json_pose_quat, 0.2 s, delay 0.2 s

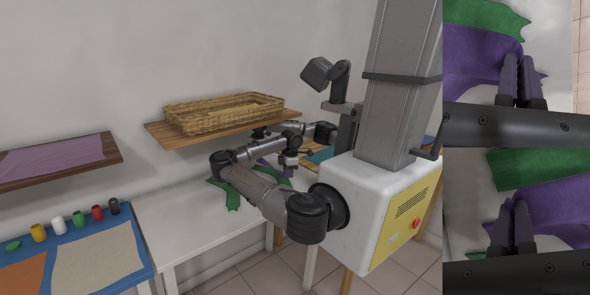R 626 -83 95, 0 0 -100, -89 -45 0, 3. L 390 -70 95, 1 0 -100, -87 49 -1, 5. Base. Camera -268 648 664, 79 -45 -41, -51 -86 -4
{"right": {"position": [0.626, -0.083, 0.095], "rotation": [0.002, 0.851, -0.525, 0.001], "gripper": 0.003}, "left": {"position": [0.390, -0.070, 0.095], "rotation": [0.004, -0.507, 0.862, -0.002], "gripper": 0.005}, "base": [0.000, 0.000, 0.000]}

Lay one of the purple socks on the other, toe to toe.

{"right": {"position": [0.629, 0.004, 0.095], "rotation": [-0.001, 0.859, -0.512, 0.001], "gripper": 0.000}, "left": {"position": [0.391, 0.009, 0.094], "rotation": [0.003, -0.521, 0.854, -0.001], "gripper": 0.006}}
